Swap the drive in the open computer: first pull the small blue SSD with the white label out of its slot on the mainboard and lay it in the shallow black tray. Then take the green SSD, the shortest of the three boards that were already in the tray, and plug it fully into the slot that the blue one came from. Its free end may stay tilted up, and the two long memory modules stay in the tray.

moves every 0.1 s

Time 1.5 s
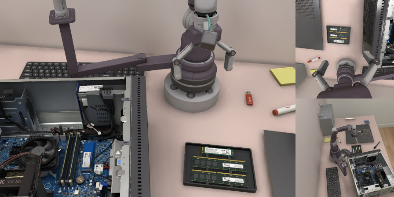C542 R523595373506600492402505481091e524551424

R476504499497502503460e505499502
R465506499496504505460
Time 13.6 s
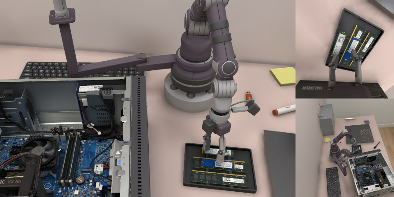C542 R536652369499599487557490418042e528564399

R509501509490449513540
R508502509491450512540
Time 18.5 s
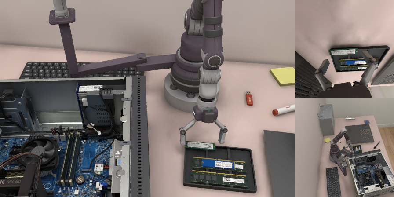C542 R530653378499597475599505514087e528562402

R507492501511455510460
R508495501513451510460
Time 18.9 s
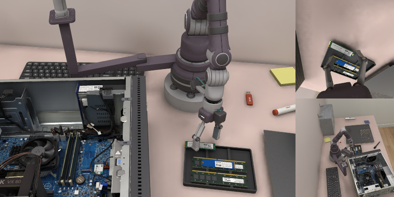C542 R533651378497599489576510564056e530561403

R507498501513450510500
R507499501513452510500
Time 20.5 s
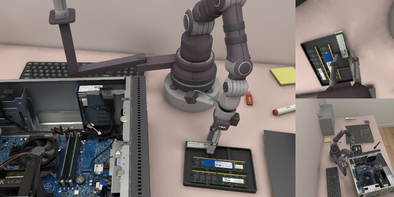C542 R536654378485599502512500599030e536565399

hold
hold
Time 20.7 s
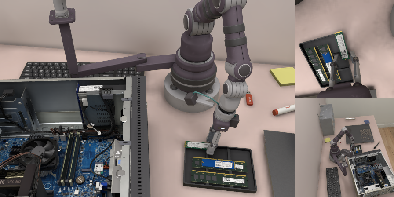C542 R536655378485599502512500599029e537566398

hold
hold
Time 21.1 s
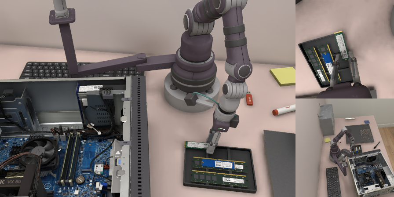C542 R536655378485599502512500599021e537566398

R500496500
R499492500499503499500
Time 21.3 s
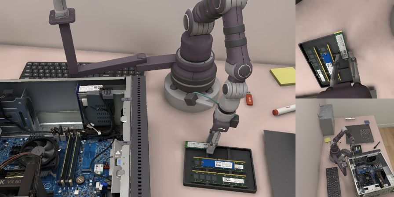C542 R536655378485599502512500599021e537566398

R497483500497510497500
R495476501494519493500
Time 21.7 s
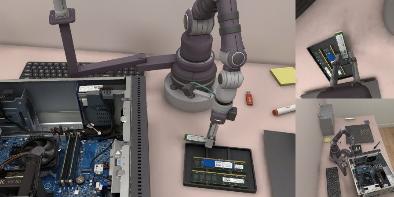C542 R534648378492600498529505595021e533560404

R492473500488533488500
R494480500491525491500
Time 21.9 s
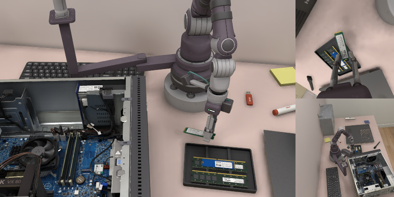C542 R533643378498600491548509587021e530556409

R496489500495515495500
hold
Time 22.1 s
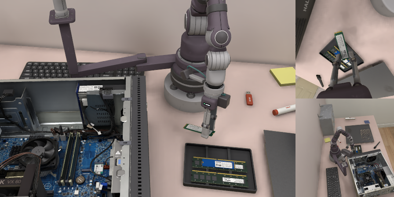C542 R532640378501599487558510581021e529555412

R499498500499503499500
hold
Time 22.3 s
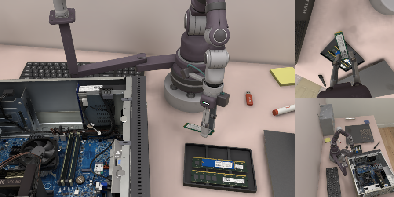C542 R532640378501599486560510579021e529554413

R500500500
hold
hold
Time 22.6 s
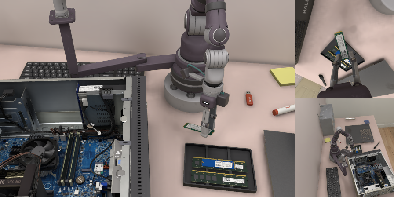C542 R532640378501599486560510579021e529554413

R499497500499505499500
R497493500498511498500
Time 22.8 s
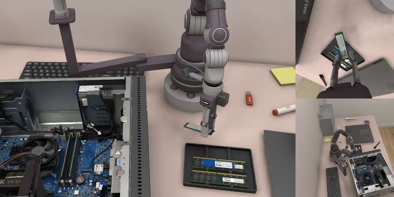C542 R532639378501599486562511577021e529554413

R494485499496523496500
R490479499494534495500
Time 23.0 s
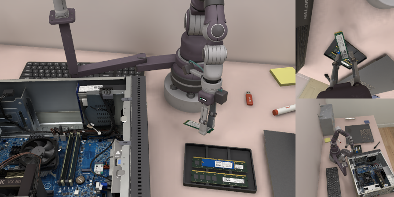C542 R531637378501599483572511568021e529553415

R487472498492545492500
R484468498490553490500
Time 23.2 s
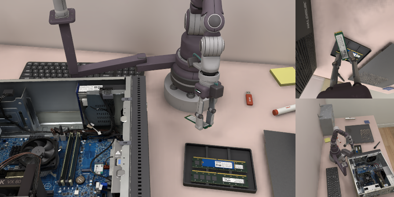C542 R529632378500598478588510547021e528552420

R482465498491557488500
R480465498492560487500
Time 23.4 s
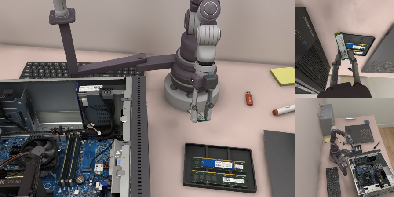C542 R526626378499596473599506516021e528550426

R479466498493560486500
R477466498494561485500
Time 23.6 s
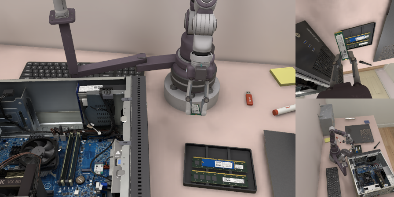C542 R523622377497595470600500490021e529550431

R477467498495561485500
R476467497495561484500
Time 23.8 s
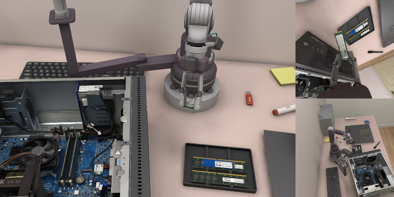C542 R518615377494595469586488450021e529550434

R474469497495560484500
R470473497494560484500
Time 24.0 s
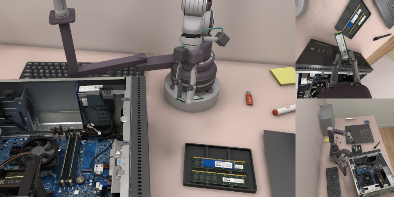C542 R514610377492594468563480425021e529550435

R464479497494560485500
R457486496494561485500
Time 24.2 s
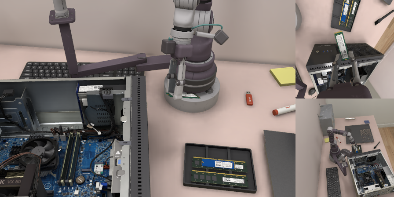C542 R508607376490594468532473409021e529550435

R451492496494561486500
R446496495494561487500
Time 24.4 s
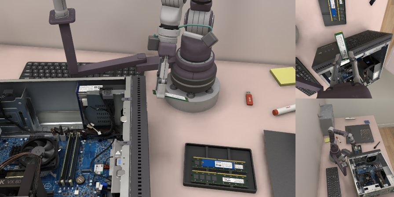C542 R500606376487594469497468405021e528550433

R443499495494560487500
R442500495493560488500
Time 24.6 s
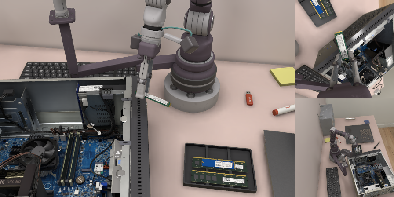C542 R491605375484594471463467413021e526550428

R441501495492560488500
R442503495492560489500
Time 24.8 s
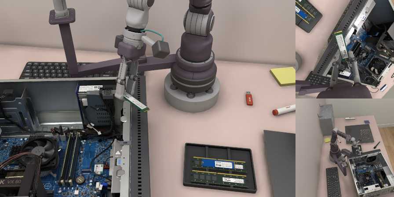C542 R481605374480594473434467432021e523551423

R444510495493557489500
R448520496496553489500
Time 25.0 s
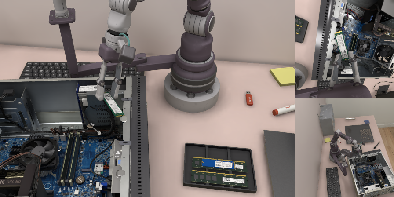C542 R472607373478595477414470458021e518554418

R454534497500546487500
R461546498504538486500
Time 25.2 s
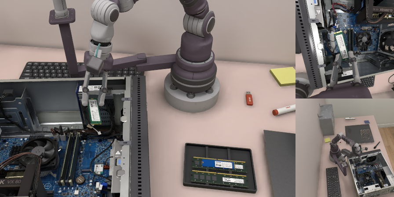C542 R465612373480596482404477481021e512558413

R470556501507529485500
R479562504509521485500
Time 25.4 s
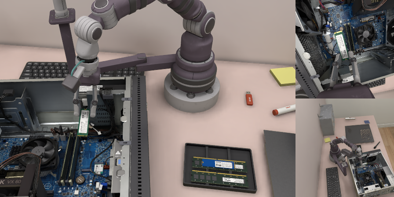C542 R460621373486598489401486496021e504565409

R488564506509512487500
R495563507508506489500
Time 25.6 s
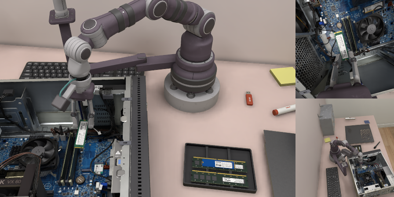C542 R458632374493600495400493503021e498573407

R498556506506502493500
R500547505504500496500
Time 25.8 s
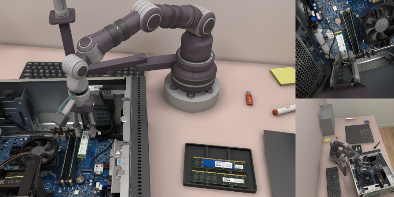C542 R457641376497600499400497504021e495579405

R500535503502498498500
R501525502501497499500
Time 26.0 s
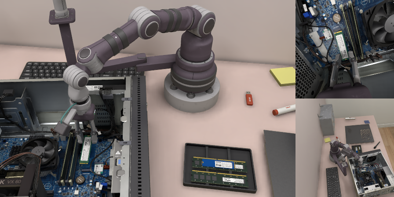C542 R458647376498600500400498503021e494583404

R500516501500496499500
R500509500500496499500
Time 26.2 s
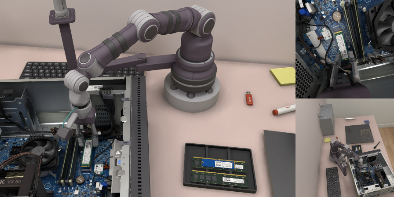C542 R458649376499600500400499500021e493585404

hold
R500502500500498500500
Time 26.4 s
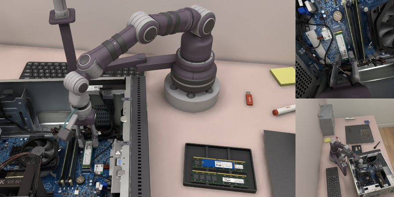C542 R458650376499600500400499499021e493586404

hold
R500500500500499500500
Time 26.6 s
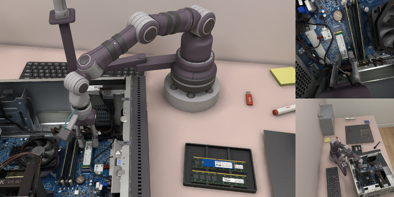C542 R458650376499600500400499498021e493586404

hold
R500500500
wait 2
R501500499
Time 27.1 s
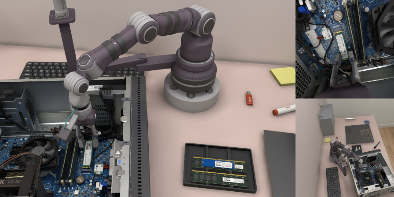C542 R458650376499600500400499498021e493586404

R501501499500500499500
R501501498
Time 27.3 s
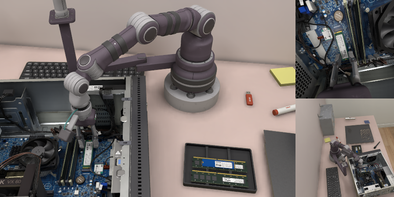C542 R458650376500600500400500498021e493586404

R501501498
R500500498
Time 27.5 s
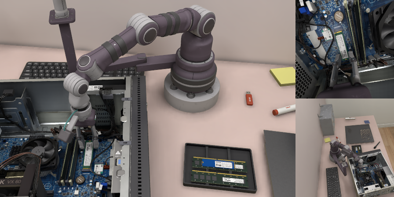C542 R458650376500600500400500498021e493587404

R499500498
R498500499
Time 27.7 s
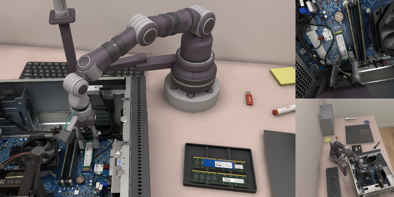C542 R458650376501600500400501497021e493587404

hold
R499501499
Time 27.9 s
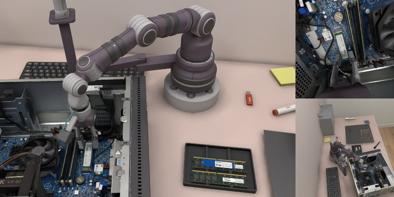C542 R458650375501600500400501497021e492588404

R500502500
R501502500
R501502500
